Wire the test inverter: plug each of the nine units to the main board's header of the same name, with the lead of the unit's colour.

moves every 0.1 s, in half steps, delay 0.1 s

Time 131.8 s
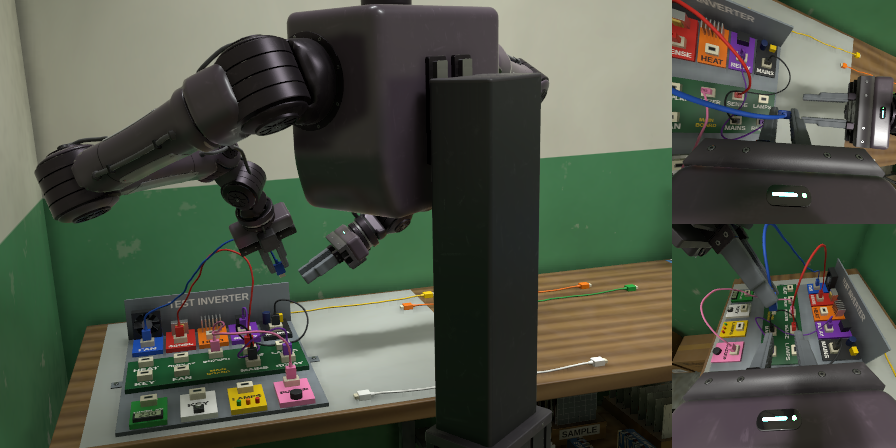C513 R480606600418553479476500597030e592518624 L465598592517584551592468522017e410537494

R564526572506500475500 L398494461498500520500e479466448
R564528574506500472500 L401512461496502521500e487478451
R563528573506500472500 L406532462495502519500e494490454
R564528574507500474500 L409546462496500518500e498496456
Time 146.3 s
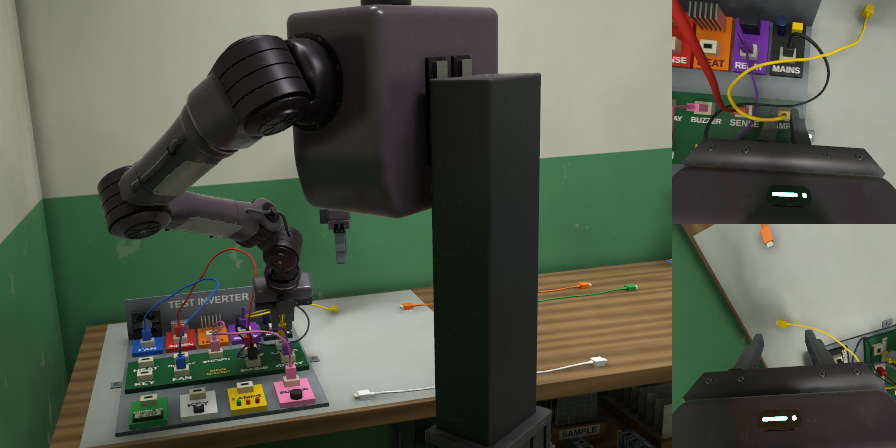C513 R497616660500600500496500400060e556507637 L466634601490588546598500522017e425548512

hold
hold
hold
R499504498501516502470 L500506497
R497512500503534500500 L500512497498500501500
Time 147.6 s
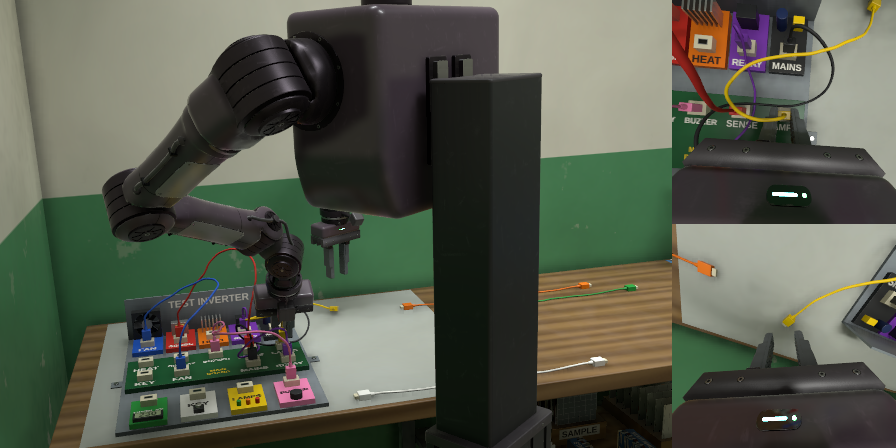C513 R494627662499600504419501442030e552516636 L466638602489588546598501522017e426549513

R492528506502566506500 L501524494
R492524506501562504500 L501522494
R494520505502550503500 L501512494
R494514502502534503500 L501502494
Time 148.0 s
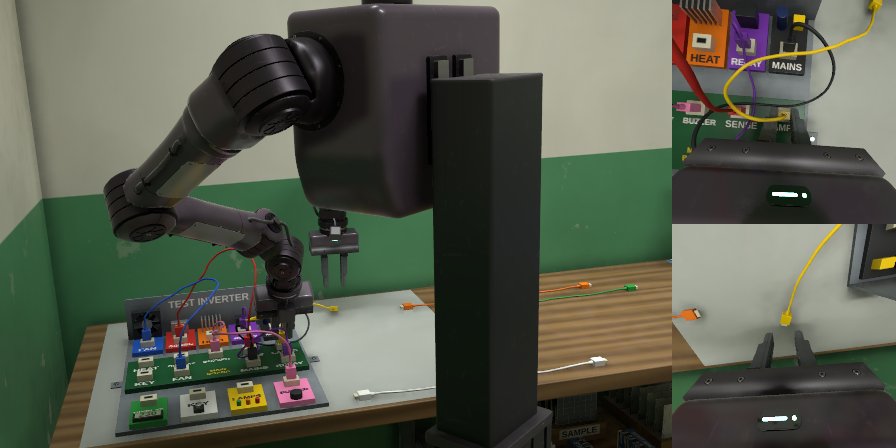C513 R492633664498600507401499490030e550522635 L466638602489588546598501522017e426549513

R499504498501516502500 L501500494
R502496496500504500500
R502494496
hold
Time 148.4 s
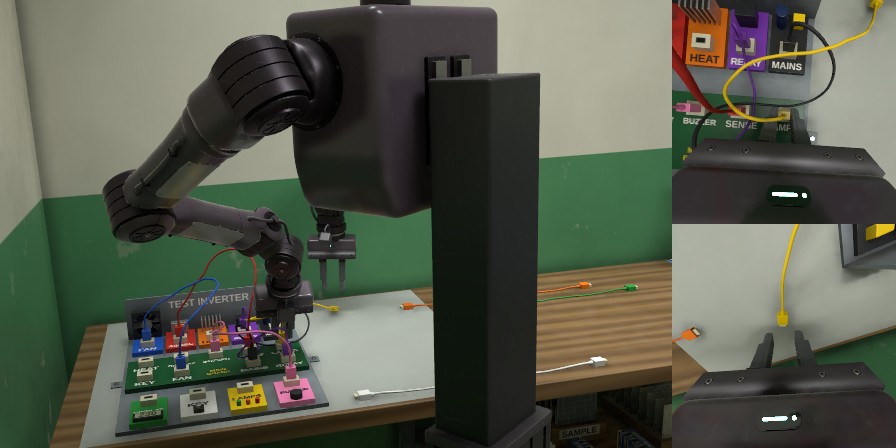C513 R491635665498600508400498506030e550524635 L466638602489589545598501522017e426550513

hold
R502518499500504500500 L500500497499500498511
R502538499501508502500
R502548499501510502500 L500498497
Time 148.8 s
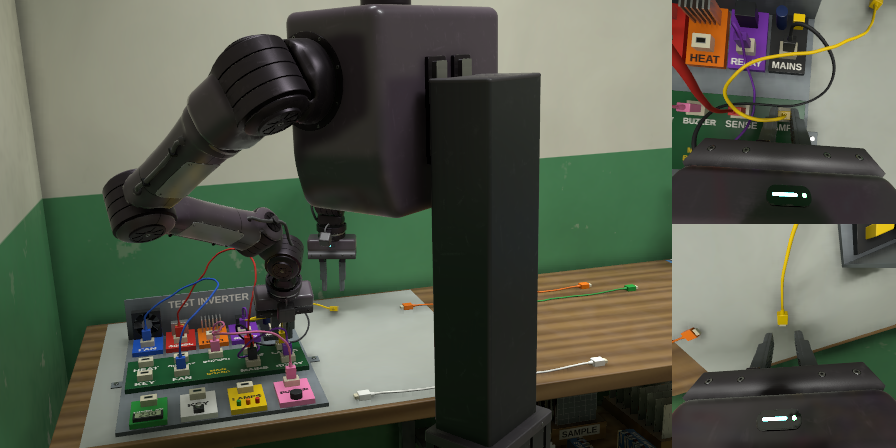C513 R491637665498600507400498507030e549525634 L466638602489589545598501522017e426550513

R503548500500510500500
R502534499500508500500
R500514497501502502470
R500502497501500502500
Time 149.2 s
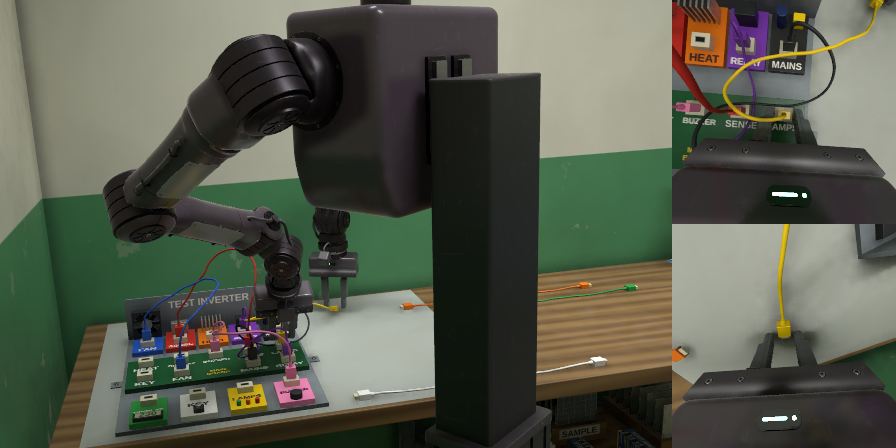C513 R492647666499600507401498514030e545531632 L466638602490589545598500522028e426550512

hold
hold
hold
hold
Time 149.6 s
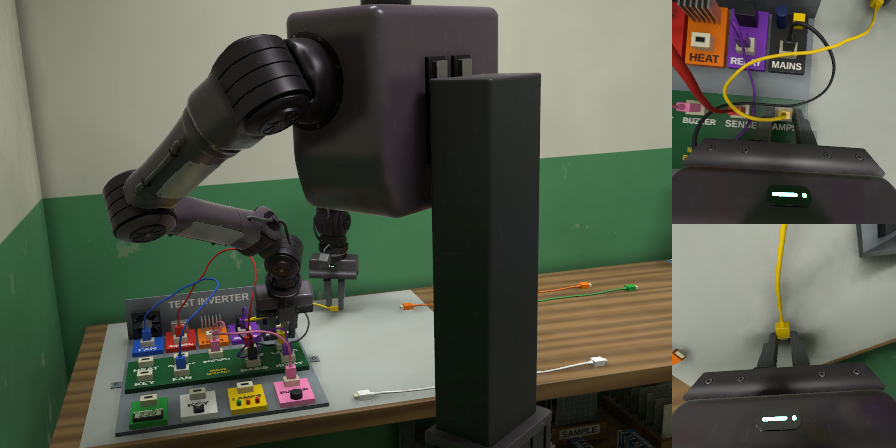C513 R492647666498600508401497515017e545531632 L466638602490589545598500522028e426550513

R499494496 L500496497
R501474494 L503480488
R501450489496500501500 L504458476501500502506e483486491
R500432464481502505500 L506436469e477482487
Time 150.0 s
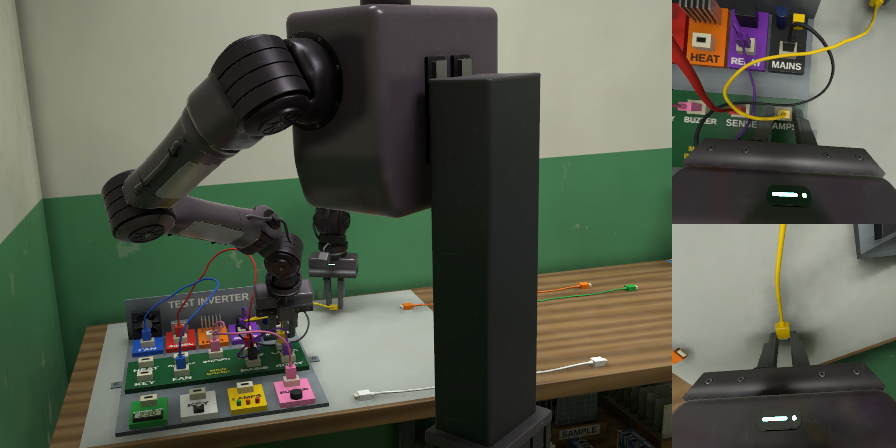C513 R491645665498600508401497514017e546530633 L466636601490589545598500522028e425549512

R497422438468504508500 L507418467500500500500e479484483
R496420421459504509500 L510408467e482486486
R496422411455504510500 L511406466502504499500e483484488
R496430404452506510500 L519408462507512499500e477482477
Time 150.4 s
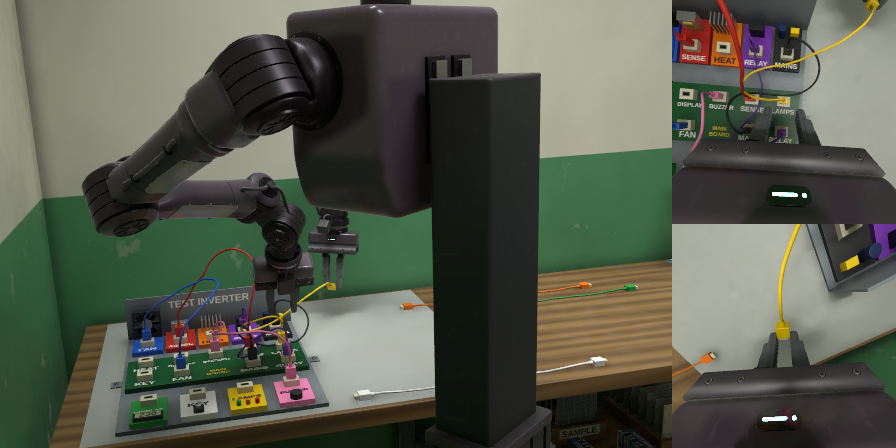C513 R491629654493599487402495517017e555523635 L468619594490588545598500522034e421546508

R495440394450506511500 L530410461513520497500e472478468
R495456384452506510500 L539414456519526495500e468476454
R496466378451504508500 L545416454525530496500e466474440
R494470380451504508500 L549420456528532496500
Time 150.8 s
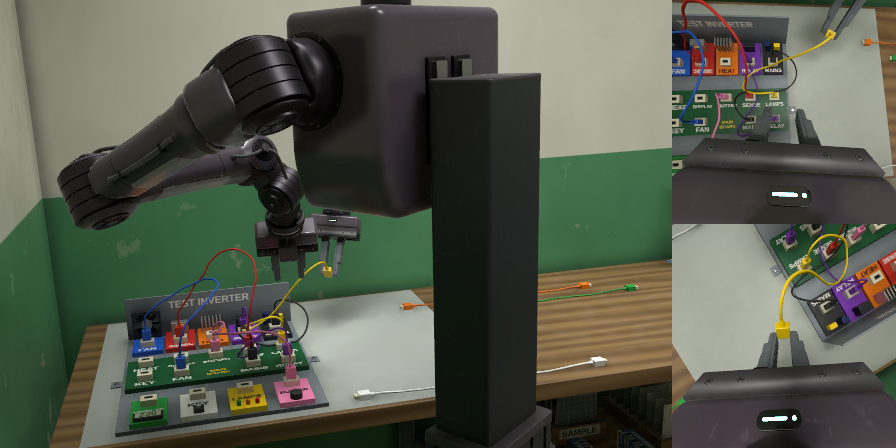C513 R490616632484587454403494524017e562522635 L474599586499584555600497508034e414541500

R495472384453504509500e511516494 L552434459529534498500
R496474398459504507500 L555474477527530499500
R496478414465502507500 L555516495527526499500e512536434
R499482427469502506500 L539536510524520501500e520548448
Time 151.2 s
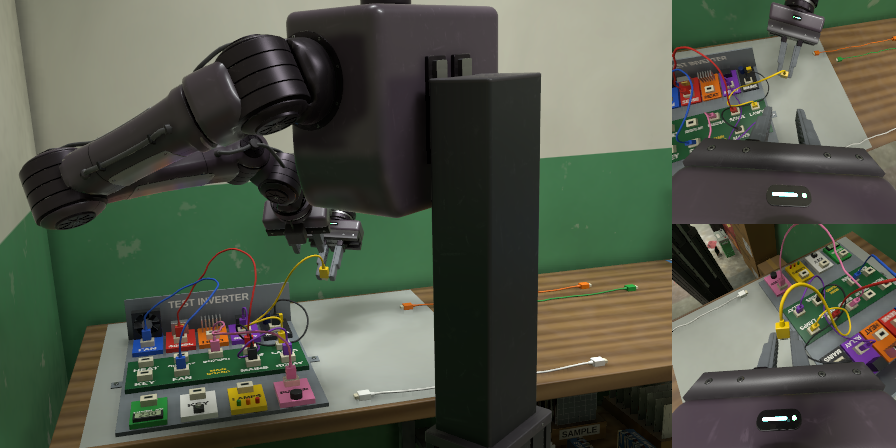C513 R488610608477566428404498528017e566525633 L485587578515571569598496483034e410538485

R499482440474502505500 L515544526518514501500
R499486457481502502500 L499544537513510500500
R498494478 L485536542
L483528539
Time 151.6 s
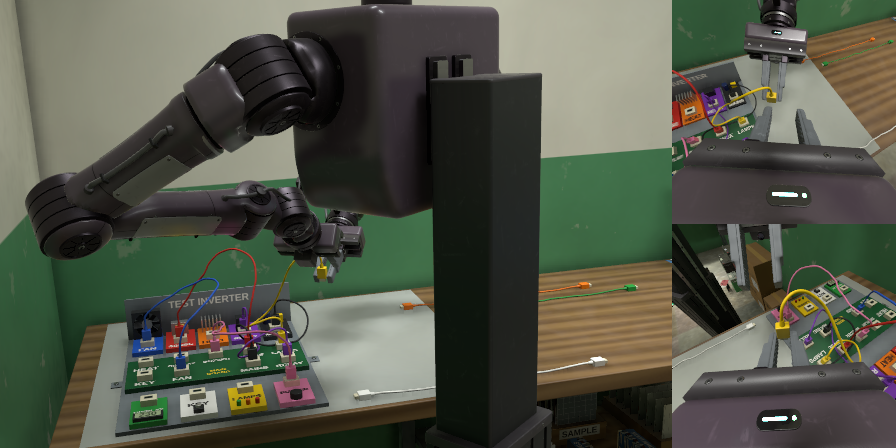C513 R488607595474549417405500530017e568529632 L490595583523561576596500471034e413546480

L489524534
L496518524
hold
R502498496 L500500497
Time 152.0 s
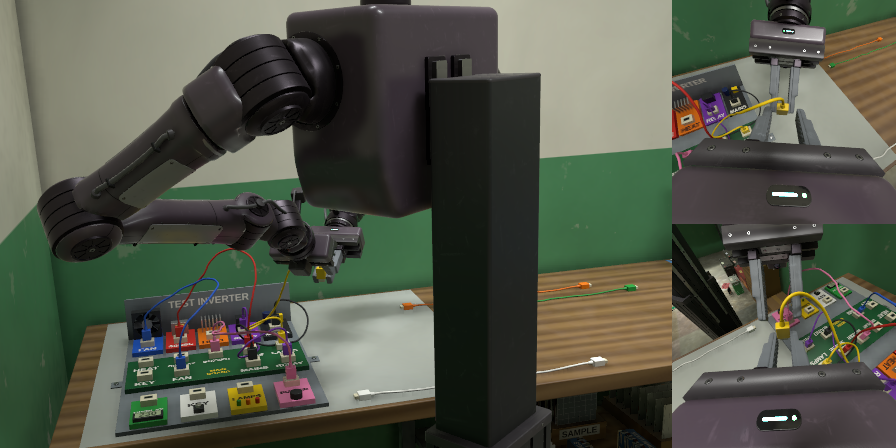C513 R488607594474549417405500530017e568529632 L487601592524560576595500470034e415548484

hold
hold
hold
hold
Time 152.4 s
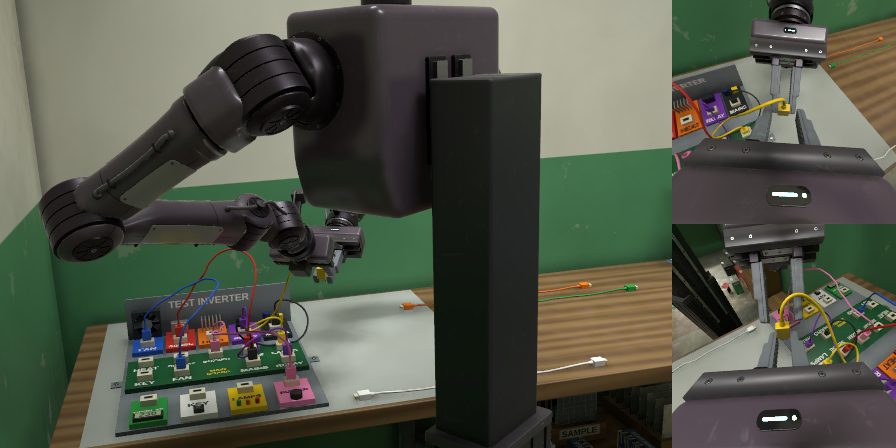C513 R488607594474549417405500530017e568529632 L487601592524560576595500470034e415548484

hold
hold
R500500497
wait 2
R500498497 L499494493492500503500
L499488488484500505500
L501490494473500508500e498480555
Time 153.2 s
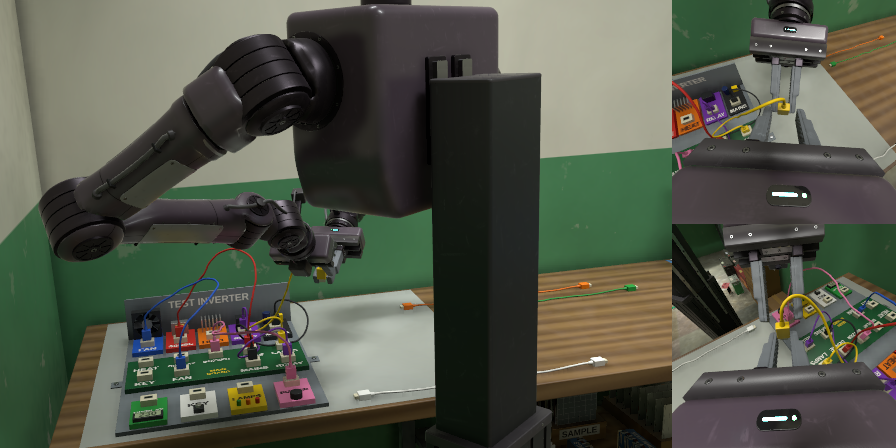C513 R488607594474549417405500530017e568529632 L487601591523562575595500470034e415548485

L502494503466500512500e507482586
L501496507469500512500
L501498504476500509500
L500498500487500503500
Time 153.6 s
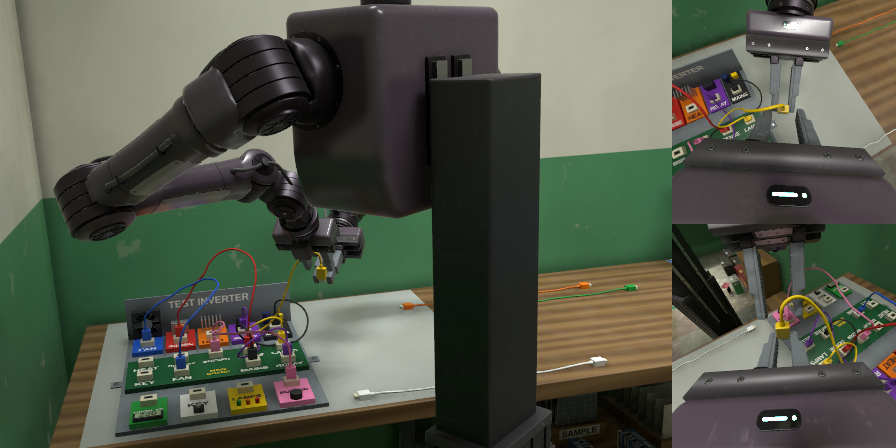C513 R488607594474549417405500530017e568529632 L487599592518578560595501470034e416544500

L499496496496500501500
L499498493
hold
hold
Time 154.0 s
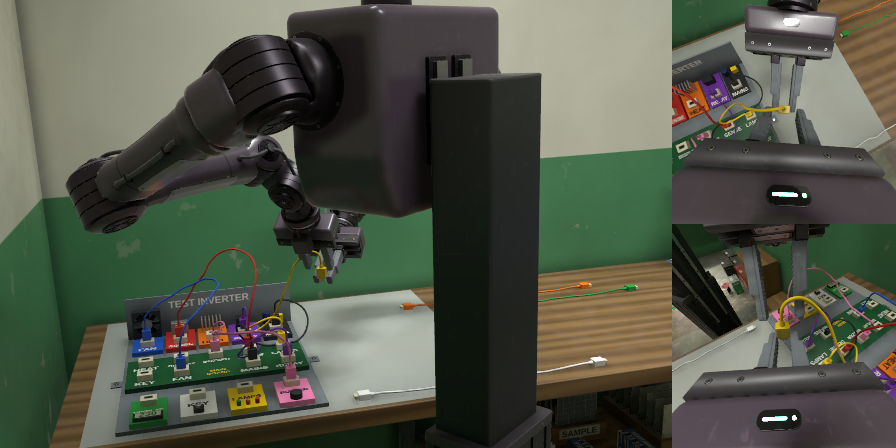C513 R488607594474549417405500530017e568529632 L487599592517582555595501470034e417544504

hold
hold
L504508505496502501500
L504516512491502502466
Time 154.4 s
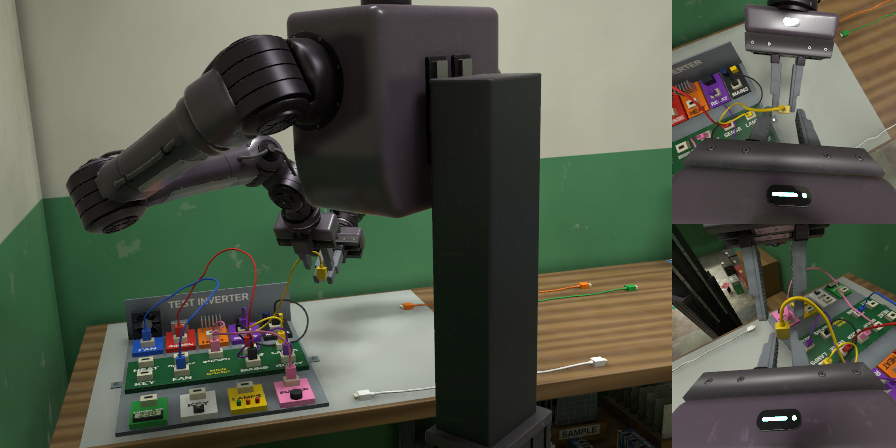C513 R488607595474549417405500530017e568529632 L487599592517582555595501470034e417544504

L503512510
hold
hold
hold
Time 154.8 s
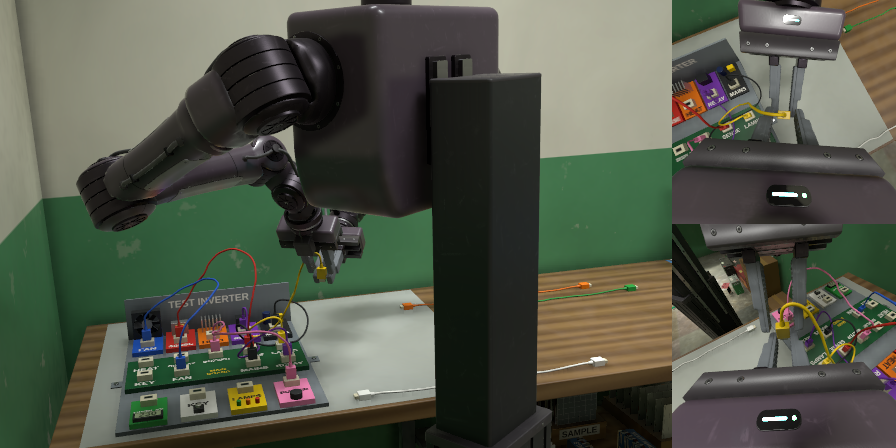C513 R488607595474549417405500530017e568529632 L488602595516584551595500469022e420544508

hold
R500498497500500500513
hold
hold
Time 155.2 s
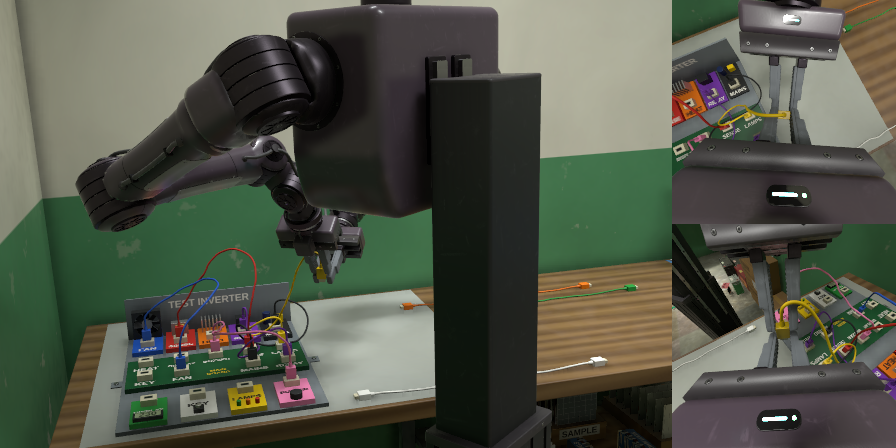C513 R488607594474549417405500530017e568529632 L488602594516584551595500469017e419544508

hold
hold
hold
R502498499 L498496494
R507490515501500502500 L492482483500498500500
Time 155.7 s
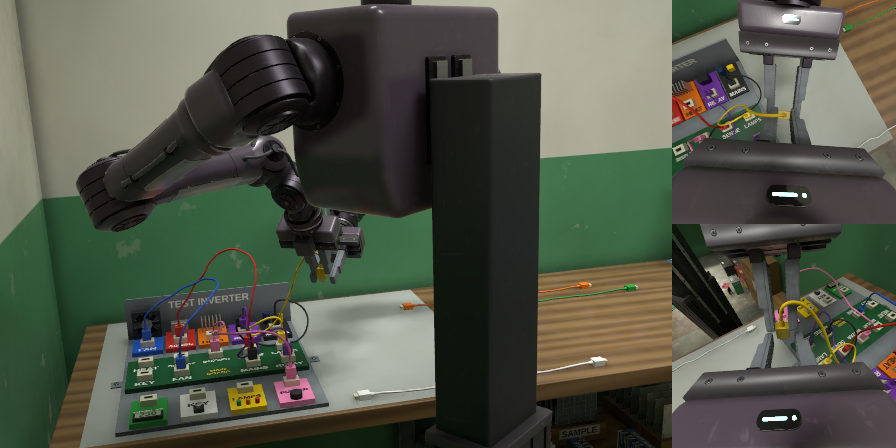C513 R488607594474549417405500530030e568529632 L488602594516584551595500469017e419544508

R516482533504496505500 L482470468497496500500
R533492542516486513500 L463472447496486501500
R550510547529476523500 L445480431496478501500e470482450
R561524549536470530500 L434486422494474499500e468480436
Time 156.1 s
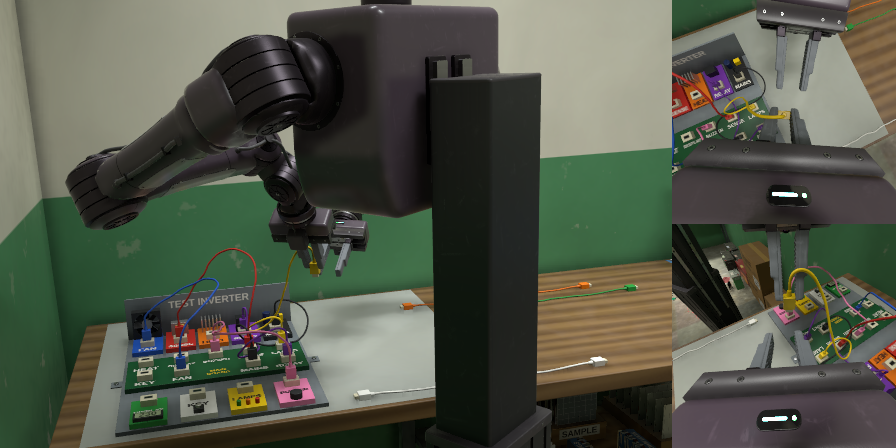C513 R492605601475552418403494525030e569526632 L483597588514585551597500474017e416542504

R564530549539466533500 L430494418493470501500e471484431
R566532548540460535500 L432514421494470502500e479492422
R567532549540458532500 L435534427496470501500
R567532549541456529500 L437548430497470500500
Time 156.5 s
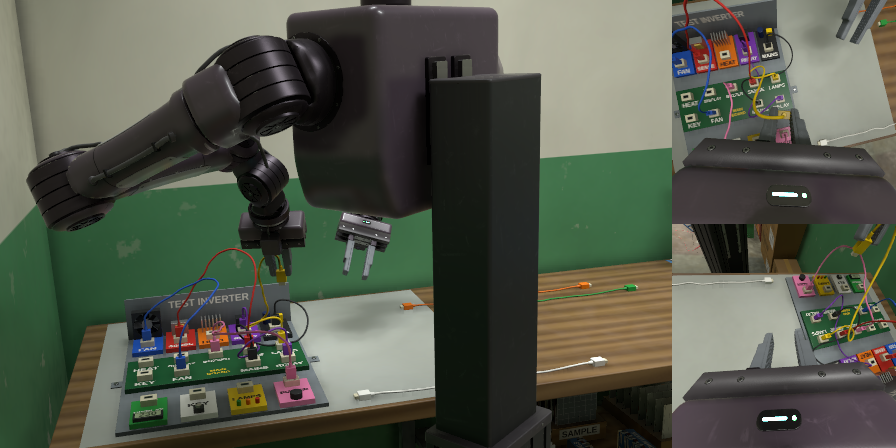C513 R506611613480569430406466494030e576520632 L468596571503587549600499496017e410539487

R564532549539454527500 L441554432498472501500
R564532549537452524500 L453558443498476501500
R565530550537450521500 L465562459500482500500
R566530552538448519500 L479564476500490500500e507500461
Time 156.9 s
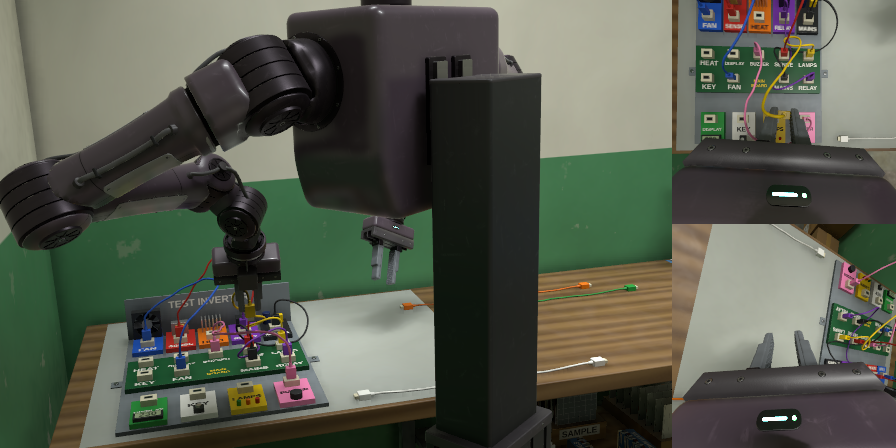C513 R521619624486584447424456451030e583517629 L456608557492588546599500517017e411539466

R566530552535446516500 L490562487500496500500e508504484
R566530552536446513500 L496562495501498502500e508512497
R564528549533446510500 L499562496
R556524542528450506500 L500554497
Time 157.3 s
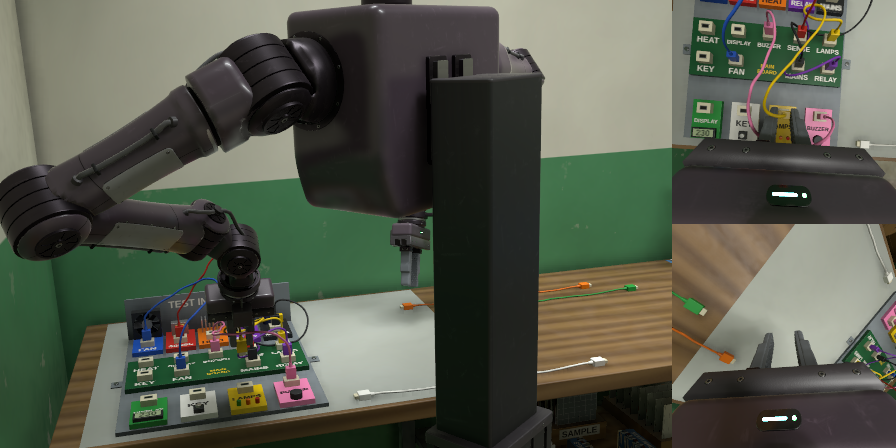C513 R535626637492594468457467416030e590514626 L452623554490588546598500522017e413541460

R546518535524458504500 L502542496
R535514526517470502500 L500524497
R524508517513480500500
R512504509507490499500
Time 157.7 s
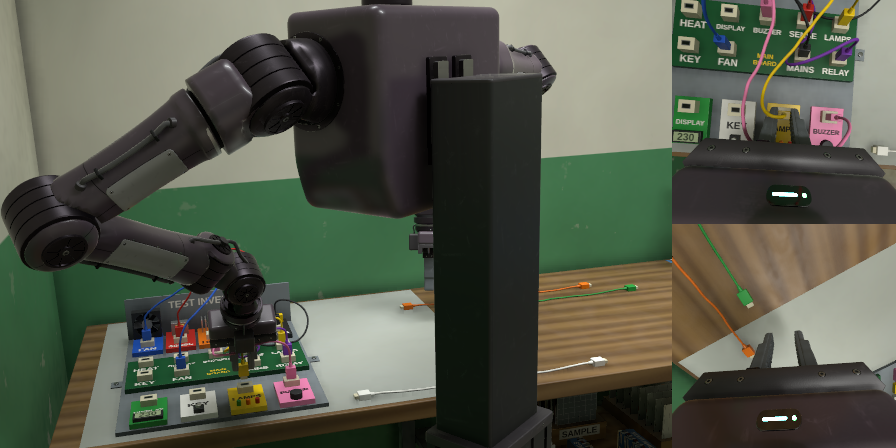C513 R546631645496598483488482402030e594513624 L452632554489588546598500522017e414544461

hold
R499498496500500500500
hold
hold
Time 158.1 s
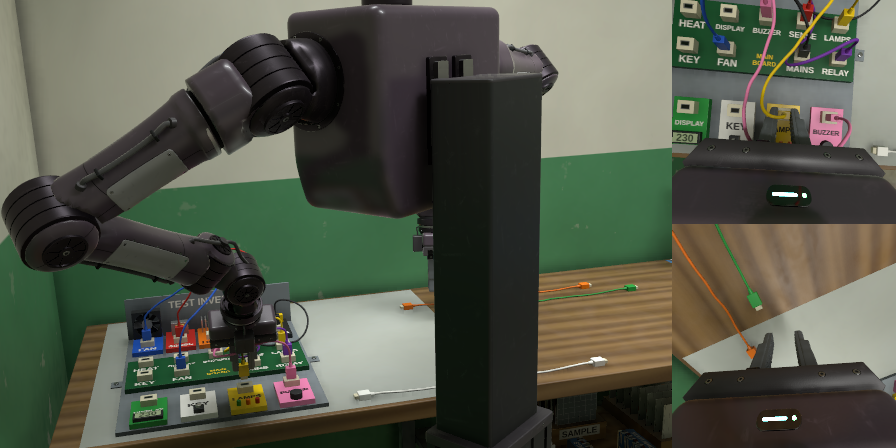C513 R548632646497599485492485401030e595513624 L452632554489588546598500522017e414544461

hold
R512500509506490501500 L500506497
R524504517511480501500 L500514497
R531510524514474499500 L500514497
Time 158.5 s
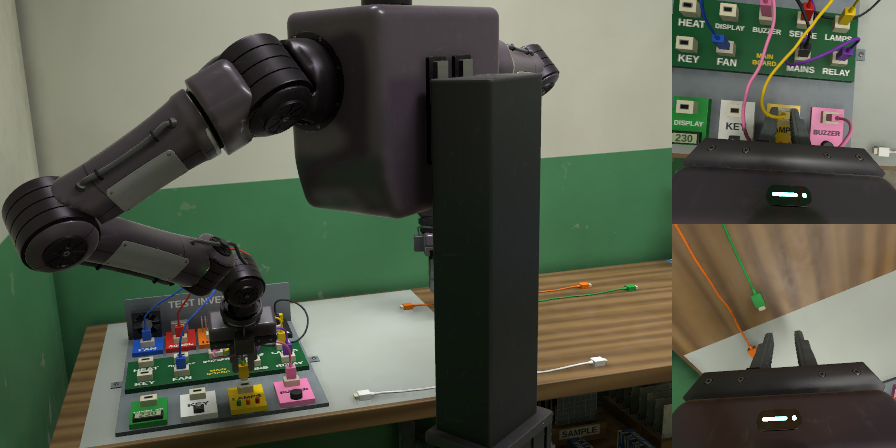C513 R549632648498599488498488401030e595513623 L452634554489588546598500522017e414544461

R533512525516470500500 L500510497
R529512520514474499500 L500510497
R524510514512482499500 L500514497
R511504507507490499500 L499516496
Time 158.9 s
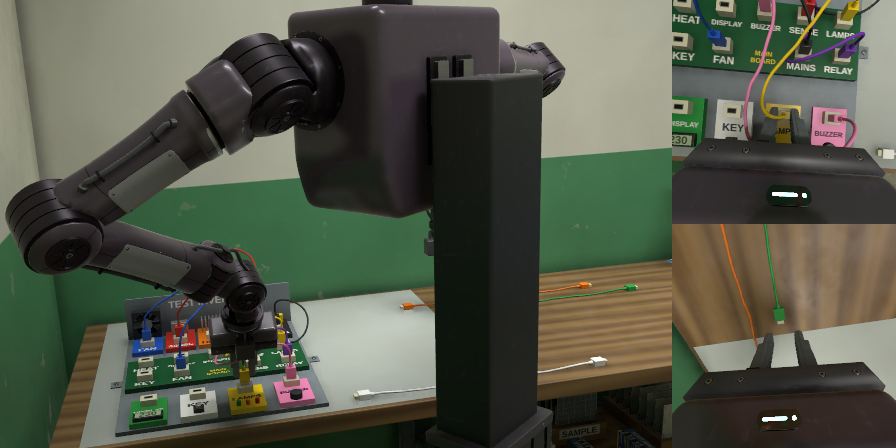C513 R556635653500600498518499402030e597512622 L452636554489588546598500522017e415545462

L499522496
R499500498 L500526497
L500524497
L499524496
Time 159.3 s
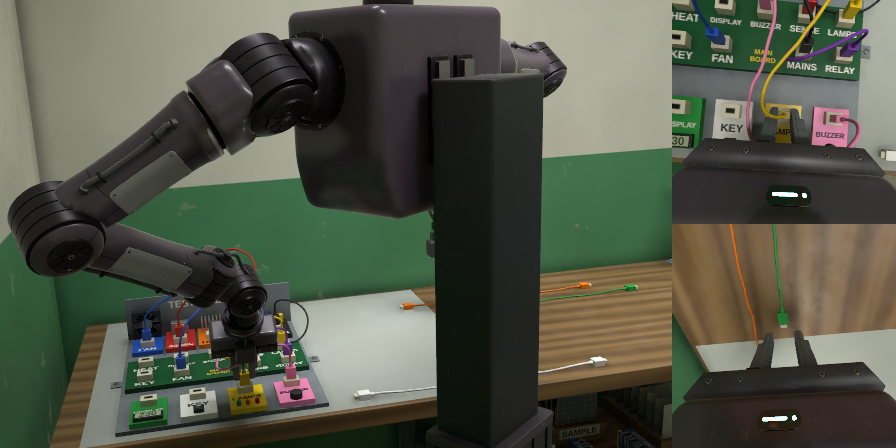C513 R557636654500600501521501402030e598512621 L452637554489588547597500522017e415546462

L501522494
L501512494
L501504494
L501502494
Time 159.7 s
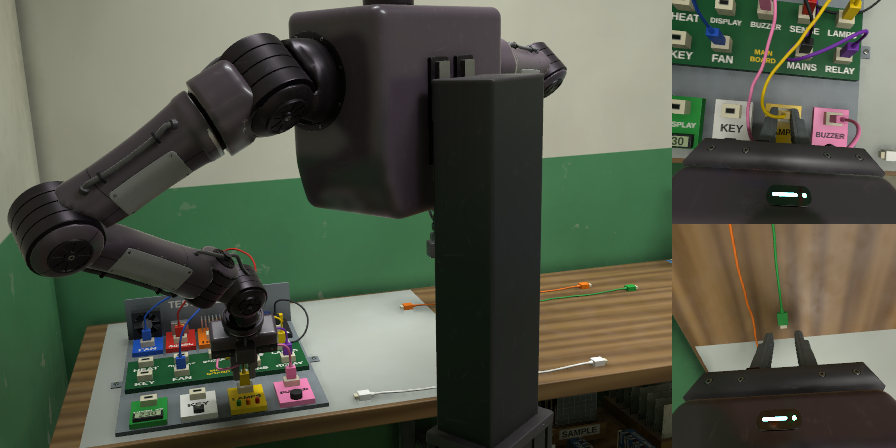C513 R557636654500600500520500402030e598512621 L452637554489588547597500522017e415546462

R500496497500500500500
hold
hold
R499518496 L500500497497500500511
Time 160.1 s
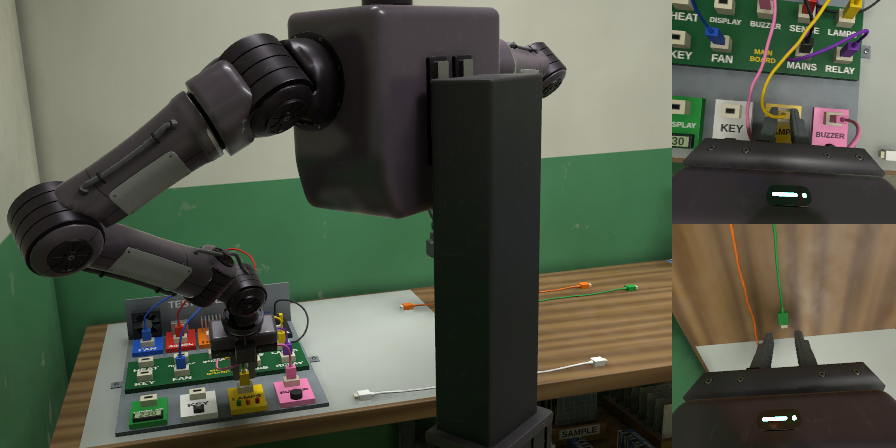C513 R557636654500600500520500402030e598512621 L452637554489588546598500522017e415546462

R499538496
R500548497500502500500
R499548498
R499534498e471514515
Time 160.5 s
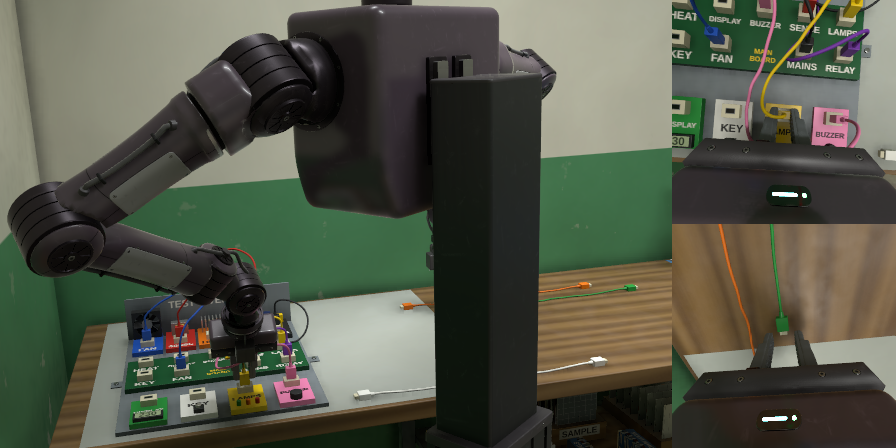C513 R557644654500600500520500402030e594515624 L452637554490588545598500522022e415546462

R500514497500500500470 L500498497
R499502498
hold
R500498497
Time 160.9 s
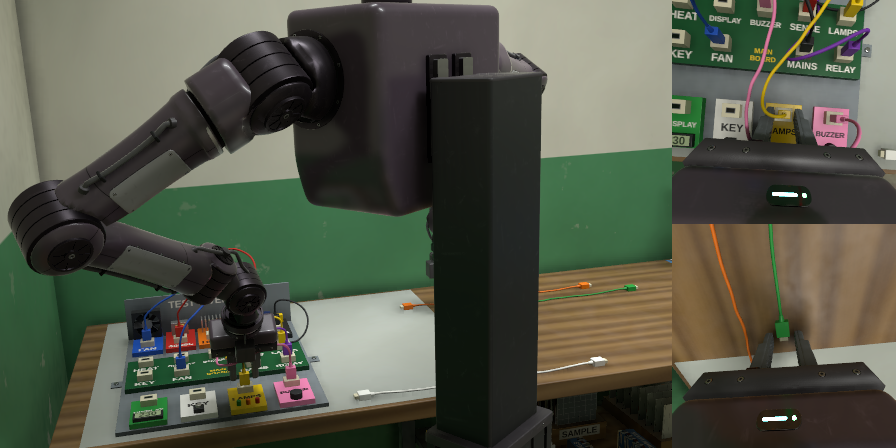C513 R556648654500600500520500402030e590517626 L452637554489589545598500522028e415546462

hold
hold
R500494497 L500498497
R500476497500502500500 L503486490
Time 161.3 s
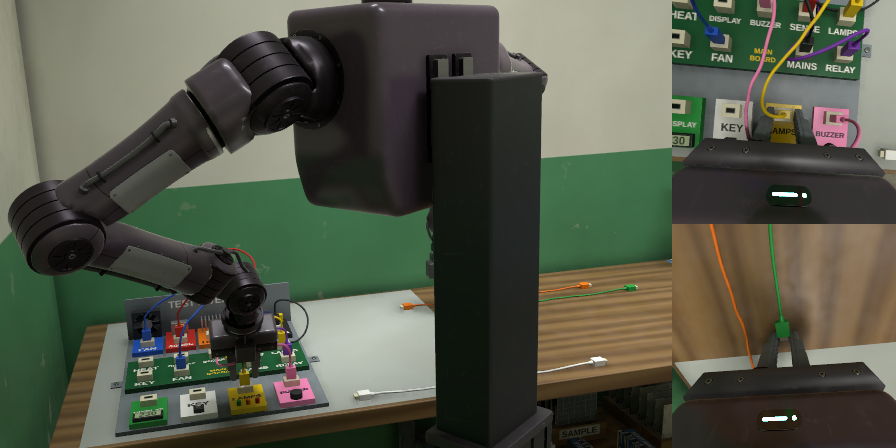C513 R557648654500600500520500402017e590517626 L452637554489589545598500522028e415546462

R495454494498506501500 L504470482501500502506
R481442476491524505500 L505456478e490478480
R465440459482544509500 L505444478e490476480
R453442453477554513500 L502434480e490474477
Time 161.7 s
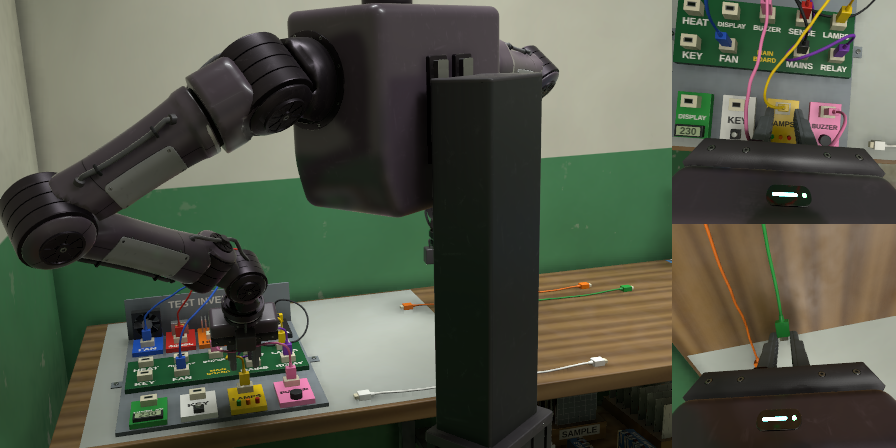C513 R554638651497600495506495400017e595514623 L453629551489588546598501522028e414543459

R448444450474560513500 L502426483502502499500e492470481
R448446447471562508500 L507424489500504497500
R447446445468560508500 L512424496500510497500
R445452444465560504500 L519430511505520496500
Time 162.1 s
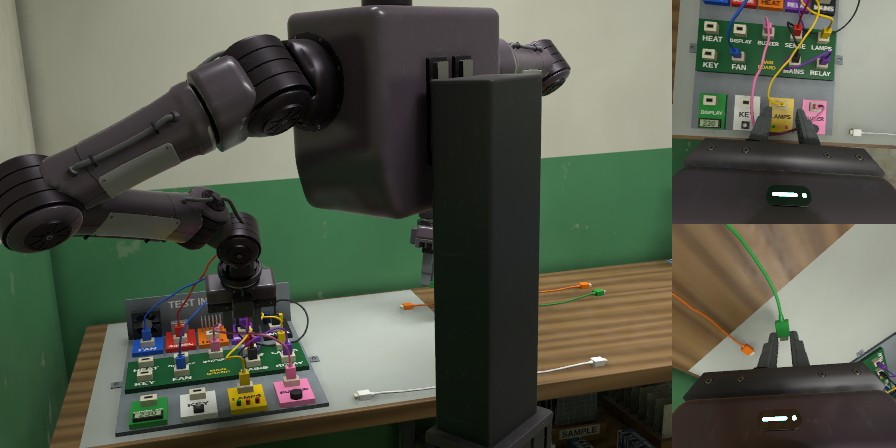C513 R542626640483596479463474411017e600511620 L455613549492588547598499519034e412537455

R444460442462558500500 L527442525505530493500
R439468441461556495500 L529452533507536492500
R437474440459556494500 L530458538511538491500
R435480437458554495500 L530460538512536493500
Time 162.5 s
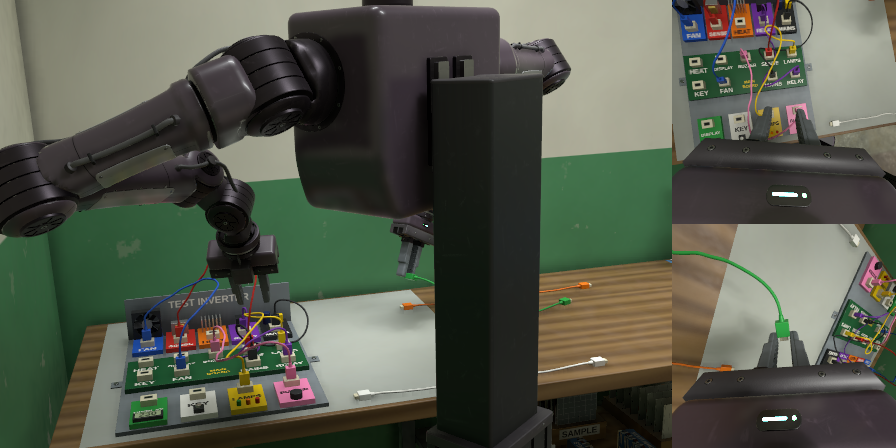C513 R529618628471588462429454446017e600510620 L460600555507586551600494496034e410533458

R435482434457552493500 L531460536515536493500e493488521
R438482434456552489500 L533468538517536492500
R436480436454550488500 L534476540518536494500
R435480437450548486500 L536488543519534495500
